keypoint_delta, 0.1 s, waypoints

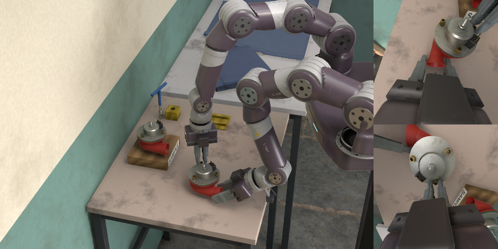R 14 1186 1443, 0 100 -1, -98 0 -18, 13. L 69 1242 1338, -74 61 27, 35 0 94, 46. Base. Camera 1269, -2 59 81, 100 3 0

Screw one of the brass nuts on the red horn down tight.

R493500496489500520513500480 L500500500498500493503500507 B500500501
